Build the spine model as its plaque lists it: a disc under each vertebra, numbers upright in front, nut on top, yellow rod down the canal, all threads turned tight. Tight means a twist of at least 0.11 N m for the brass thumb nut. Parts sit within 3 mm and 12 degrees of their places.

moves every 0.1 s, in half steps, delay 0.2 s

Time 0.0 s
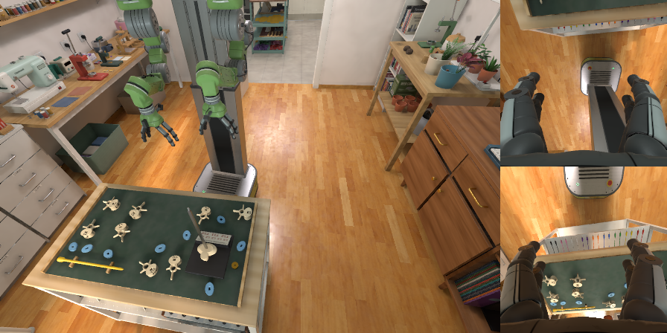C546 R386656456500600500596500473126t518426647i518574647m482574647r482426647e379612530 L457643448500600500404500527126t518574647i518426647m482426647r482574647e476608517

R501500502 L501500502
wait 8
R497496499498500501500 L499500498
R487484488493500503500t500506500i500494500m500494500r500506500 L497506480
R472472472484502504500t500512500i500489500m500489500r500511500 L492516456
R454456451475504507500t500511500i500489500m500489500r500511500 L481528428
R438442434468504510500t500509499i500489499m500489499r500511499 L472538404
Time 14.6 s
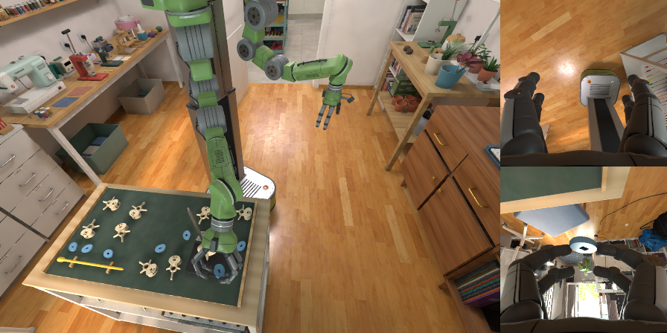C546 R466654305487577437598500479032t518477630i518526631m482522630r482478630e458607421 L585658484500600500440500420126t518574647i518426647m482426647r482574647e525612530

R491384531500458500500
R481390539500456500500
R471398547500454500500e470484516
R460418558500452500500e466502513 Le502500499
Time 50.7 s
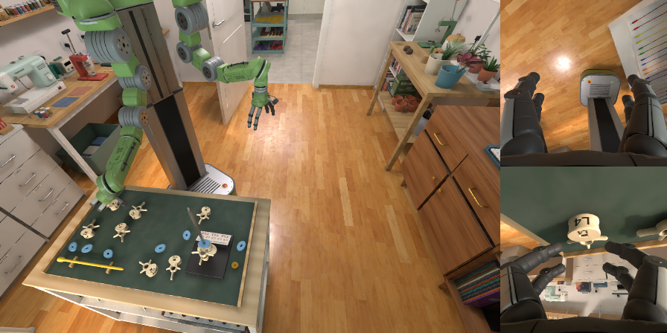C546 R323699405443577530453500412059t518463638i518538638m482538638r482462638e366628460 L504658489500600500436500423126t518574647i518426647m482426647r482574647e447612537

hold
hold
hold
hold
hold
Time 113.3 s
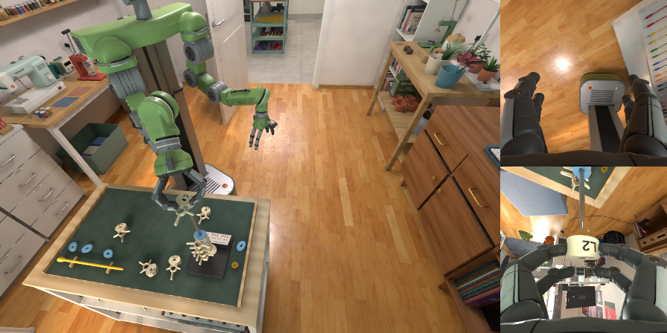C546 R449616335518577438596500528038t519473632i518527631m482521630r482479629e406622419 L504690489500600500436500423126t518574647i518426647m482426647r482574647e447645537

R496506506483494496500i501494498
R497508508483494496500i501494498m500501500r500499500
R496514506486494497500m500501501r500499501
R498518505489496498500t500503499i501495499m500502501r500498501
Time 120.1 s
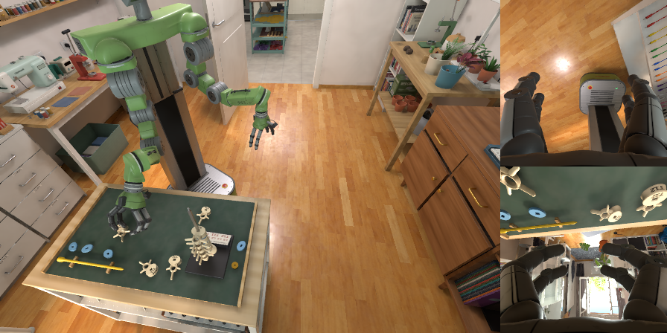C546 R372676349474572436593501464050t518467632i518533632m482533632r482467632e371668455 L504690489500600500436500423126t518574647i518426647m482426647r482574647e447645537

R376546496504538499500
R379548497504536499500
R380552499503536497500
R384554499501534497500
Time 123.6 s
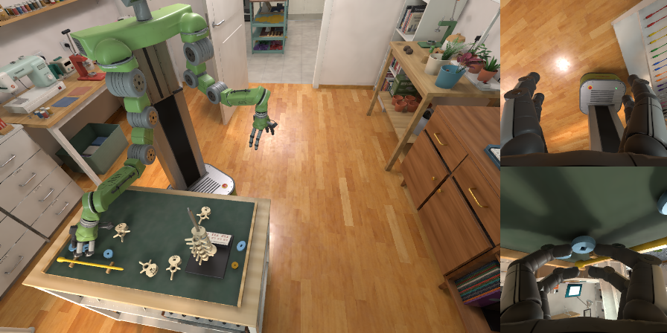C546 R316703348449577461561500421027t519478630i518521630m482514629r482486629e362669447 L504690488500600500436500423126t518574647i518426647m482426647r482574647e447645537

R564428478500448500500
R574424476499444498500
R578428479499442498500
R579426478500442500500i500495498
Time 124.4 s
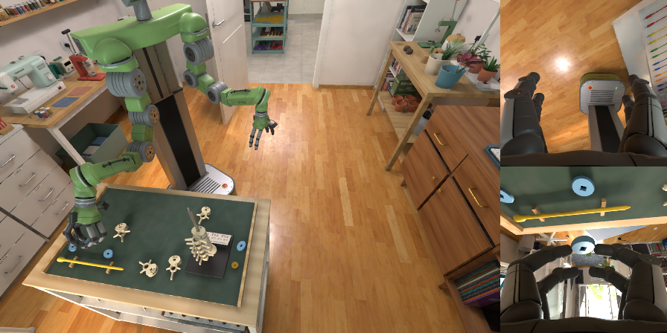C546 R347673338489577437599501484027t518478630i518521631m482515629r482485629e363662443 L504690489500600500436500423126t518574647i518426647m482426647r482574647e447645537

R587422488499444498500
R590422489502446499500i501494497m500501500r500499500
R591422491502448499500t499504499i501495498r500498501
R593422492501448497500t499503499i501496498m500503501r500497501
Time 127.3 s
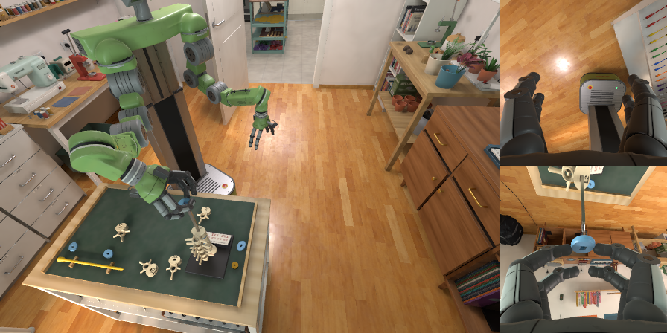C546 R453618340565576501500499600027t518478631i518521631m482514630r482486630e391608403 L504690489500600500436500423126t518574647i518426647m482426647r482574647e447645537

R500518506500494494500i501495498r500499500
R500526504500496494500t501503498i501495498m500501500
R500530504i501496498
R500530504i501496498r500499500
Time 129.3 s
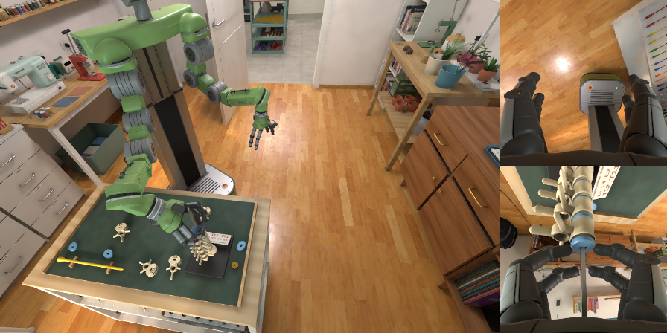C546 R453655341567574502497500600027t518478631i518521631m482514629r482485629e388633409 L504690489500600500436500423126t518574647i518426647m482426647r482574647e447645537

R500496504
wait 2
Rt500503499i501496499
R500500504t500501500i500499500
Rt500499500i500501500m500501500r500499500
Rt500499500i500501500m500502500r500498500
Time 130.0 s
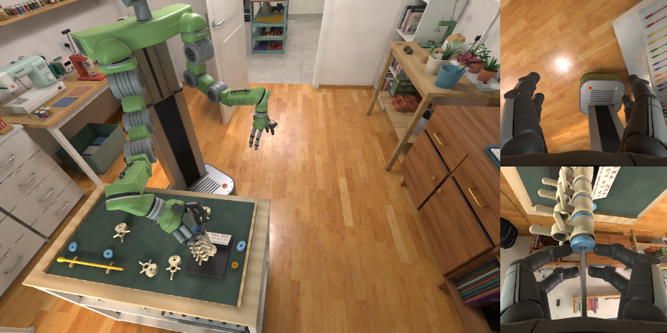C546 R453655341567574502497500600027t518478631i518521631m482514629r482486629e388633409 L504690489500600500436500423126t518574647i518426647m482426647r482574647e447645537

Rt500498499i500502499m500503500r500497500
Rt500498499i500503499m500503500r500497500
Rt500495500i500506500m500508501r500492501
Ri500505500m500510501r500491501
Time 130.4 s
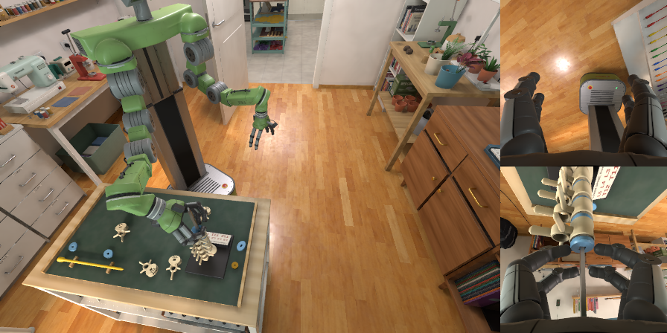C546 R453655341567574502497500600031t518475631i518522631m482516629r482484629e388633409 L504690489500600500436500423126t518574647i518426647m482426647r482574647e447645537

Rt500499500i500502500r500492501
R496496501t501497500i500505500m500510501r500491501
R479496501t501493504i500509505m500512506r500488506
R460494502t500492505
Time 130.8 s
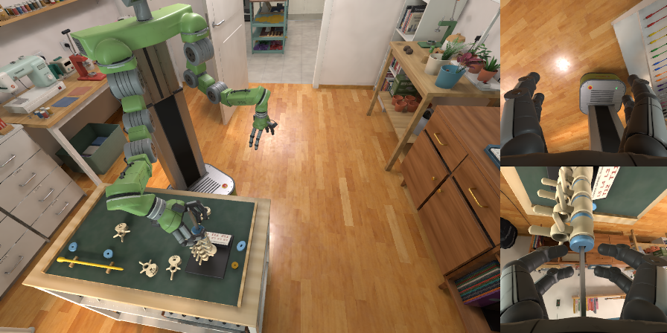C546 R453655341567574502497500600039t518472631i518527631m482525630r482475630e388633409 L504690489500600500436500423126t518574647i518426647m482426647r482574647e447645537

R445492502t500495504
R436494501
R423504506501504502500
R411518513501510502500
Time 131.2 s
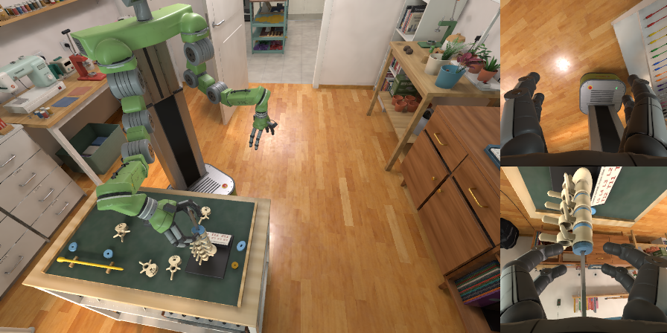C546 R443654340567574502497500600055t518464636i518536635m482536636r482465636e382634410 L504690489500600500436500423126t518574647i518426647m482426647r482574647e447645537

R398530519500516500500
R391538524500522500500
R389544529501528502500
R390546531501532504500
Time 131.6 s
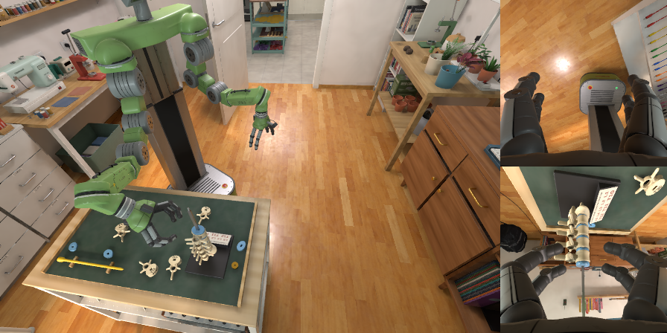C546 R420660343567574494510500600055t518464636i518536636m482536636r482464636e372644418 L504690489500600500436500423126t518574647i518426647m482426647r482574647e447645537

R393546534501534502500
R394544536501536502500
R393546540501536502500
R394548542503534501500
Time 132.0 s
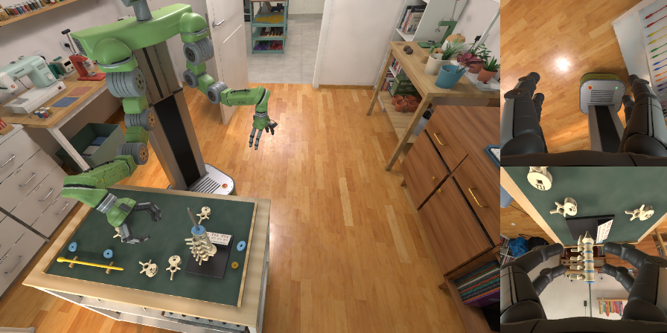C546 R399669349563575479531500595055t518464636i518536636m482536636r482464636e363655434 L504690489500600500436500423126t518574647i518426647m482426647r482574647e447645537

R397550544503534501500
R397552545501532504500
R401554548501530504500
R404558547501528502500
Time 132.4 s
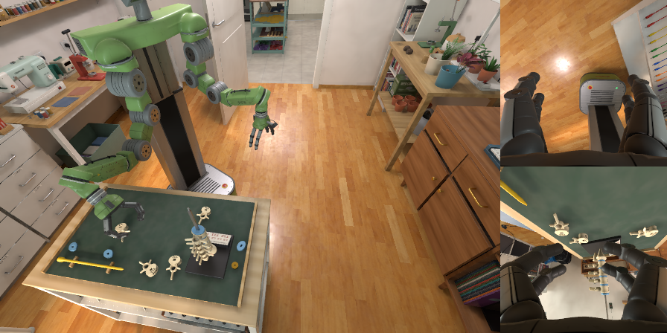C546 R375680357555576464555499583055t518464636i518536636m482536636r482464636e359663450 L504690489500600500436500423126t518574647i518426647m482426647r482574647e447645537

R416560543501524502500
R431560539501518502500
R458550525501512502500
R483538511
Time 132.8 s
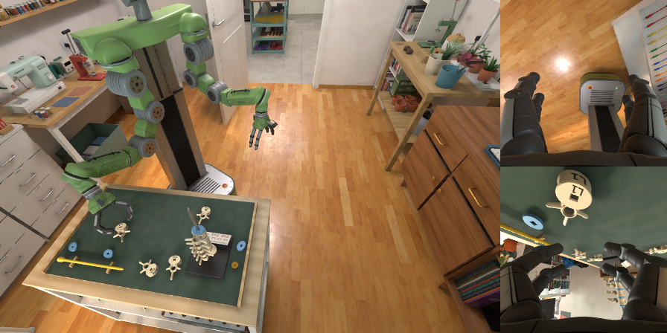C546 R355693367546576455570500571055t518464636i518536636m482536636r482464636e360668462 L504690489500600500436500423126t518574647i518426647m482426647r482574647e447645537

R495520504
hold
hold
hold
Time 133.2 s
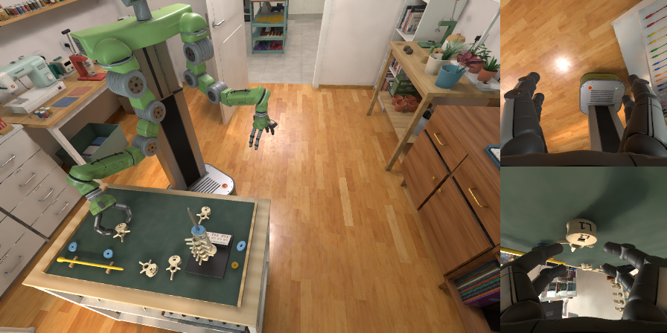C546 R352700369544577453573500568055t518464636i518536636m482536636r482464636e361670463 L504690489500600500436500423126t518574647i518426647m482426647r482574647e447645537

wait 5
R498500501
hold
hold
hold
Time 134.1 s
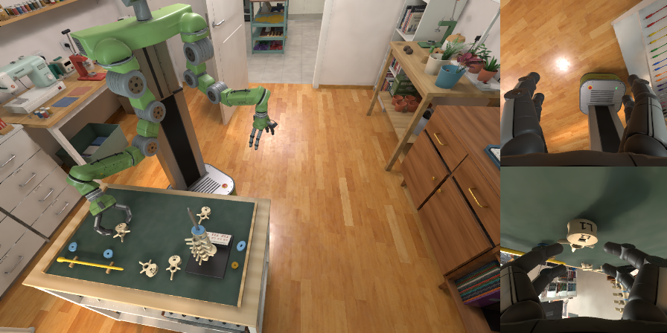C546 R351700369544577453573500568055t518464636i518536636m482536636r482464636e360670463 L504690489500600500436500423126t518574647i518426647m482426647r482574647e447645537

R500516500t500506495i500494495m500494495r500506495
R500532500t500511495i500489495m500489495r500511495
R501530502t500501500i500498500m500498500r500502500
R499518503t500501500i500497500m500497500r500503500
R499510503i500497500m500498500r500502500
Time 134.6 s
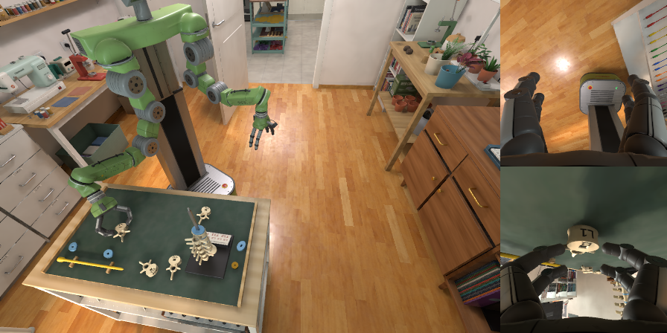C546 R352704368544577454573500569041t518471632i518529632m482529632r482471632e361671464 L504690489500600500436500423126t518574647i518426647m482426647r482574647e447645537

Rt500504495i500494495m500495495r500505495
Rm500496496r500504496
Rt500505498i500495497m500495497r500505497
Rt500507499i500493498m500494498r500506498
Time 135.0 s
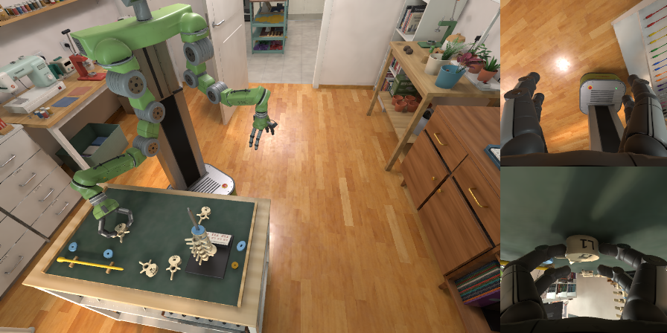C546 R351706368544577454573500569040t518471631i518527631m482526630r482474630e361671464 L504690489500600500436500423126t518574647i518426647m482426647r482574647e447645537

Rm500495499r500505499
Ri500492498
hold
R499496503
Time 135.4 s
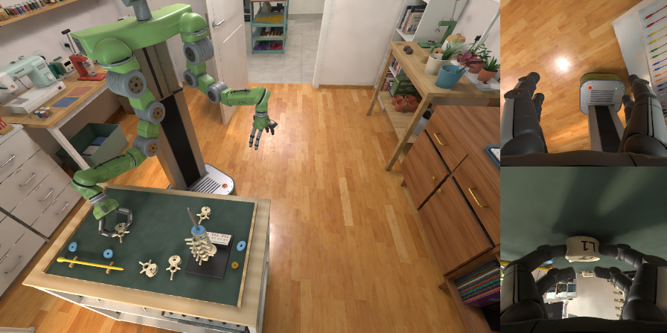C546 R351706368544577453573500568038t518473631i518528630m482520628r482480628e361671464 L504690489500600500436500423126t518574647i518426647m482426647r482574647e447645537

R499482503
R503464501
R518442495500502500500
R538424488
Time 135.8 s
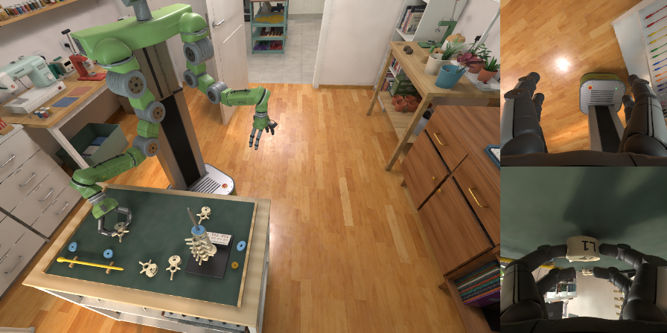C546 R352701368543577453573500568038t518474631i518528631m482520628r482480628e361670464 L504690489500600500436500423126t518574647i518426647m482426647r482574647e447645537

R561414479500504500500
R577410473500506500500
R585408470499506498500
R586410467499506498500
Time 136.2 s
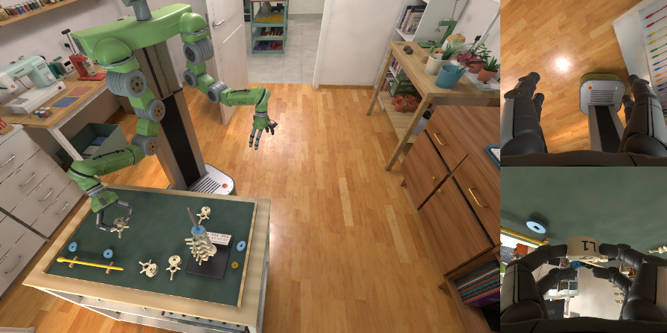C546 R364685364541577452575500566038t518474631i518528631m482520628r482480628e362666461 L504690489500600500436500423126t518574647i518426647m482426647r482574647e447645537

R586410467499506498500
R586410467499506498500
R586412467500506500500
R586412467500506500500
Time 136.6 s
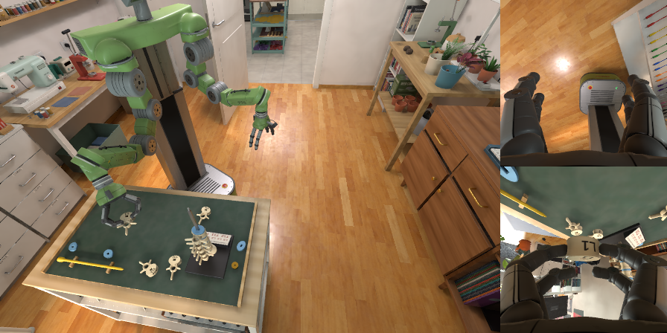C546 R383666356539577450579500562038t518474631i518528631m482520628r482480628e365660451 L504690489500600500436500423126t518574647i518426647m482426647r482574647e447645537

R588412467499508498500
R587412465499508498500
R588410467500508500500
R589412468498510501500
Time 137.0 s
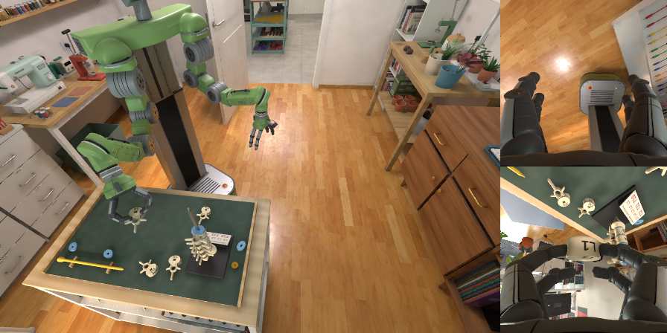C546 R405644347536577448583500557038t518474631i518528631m482520628r482480628e372649438 L504690489500600500436500423126t518574647i518426647m482426647r482574647e447645537

R589414468497510499500
R590414468499512498500
R594418471499514498500
R597426474498518501500
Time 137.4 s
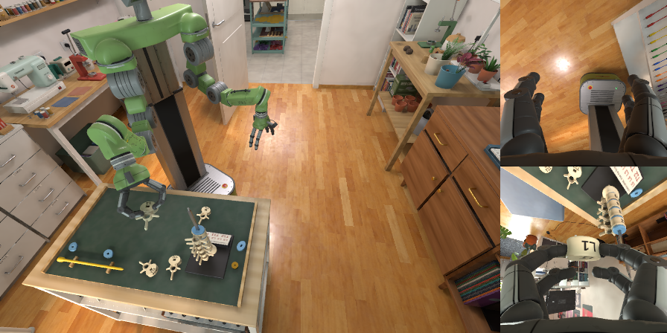C546 R425626339531577445587499549038t518474631i518528631m482520628r482480628e384634426 L504690489500600500436500423126t518574647i518426647m482426647r482574647e447645537

R595444481498522501500e574444474
R587466488497524499500e572462486
R568486498497522499500
R544500504497516499500
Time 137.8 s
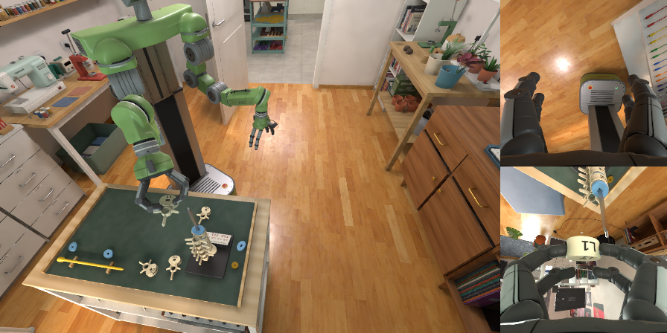C546 R445616335522577441594500534038t518474631i518528631m482520628r482480628e400621420 L504690489500600500436500423126t518574647i518426647m482426647r482574647e447645537

R519504506497510499500
hold
R496500501
hold
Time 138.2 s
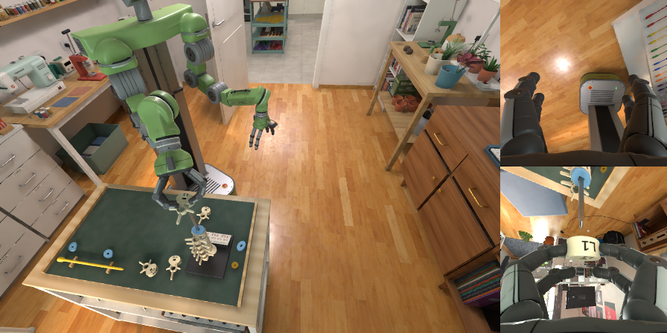C546 R449616335518577438596500528038t518474631i518528631m482520628r482480628e405620421 L504690489500600500436500423126t518574647i518426647m482426647r482574647e446645537

hold
hold
hold
R497508503493502498500
R495516504489504498500
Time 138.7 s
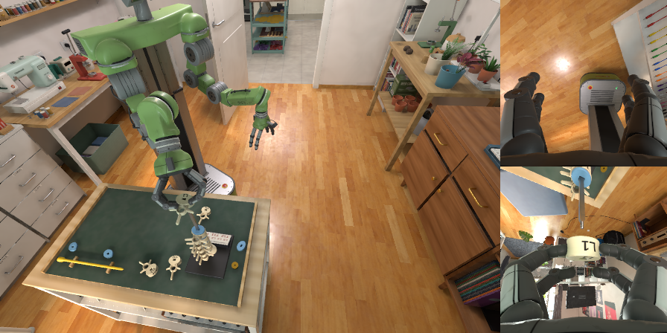C546 R449616335518577438596500528038t518474631i518528631m482520628r482480628e405620421 L504690489500600500436500423126t518574647i518426647m482426647r482574647e447645537

R496522506489504498500
R498524505490504497500
R497530503
R499532503
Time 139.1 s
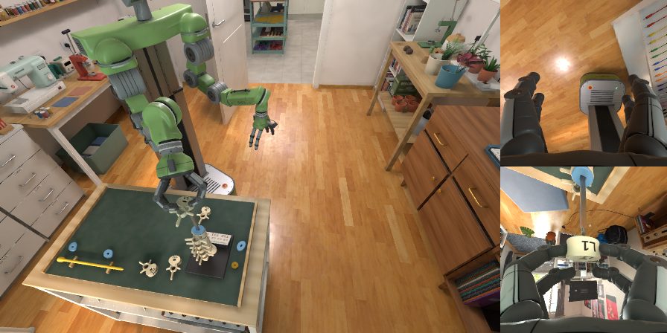C546 R448621335518571432597500525038t518474631i518528631m482520628r482480628e404628424 L504690489500600500436500423126t518574647i518426647m482426647r482574647e447645537

R499536503
R499540503
R499554503
R499568503
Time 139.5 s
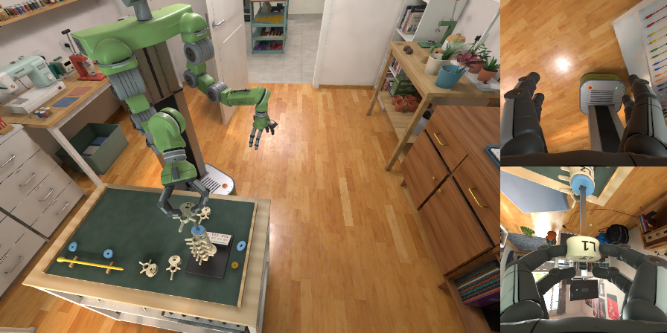C546 R448629335518571432597500525038t518474631i518528631m482520628r482480628e402634426 L504690489500600500436500423126t518574647i518426647m482426647r482574647e447645537

R499576503
R499574503
R499562503
R499546503
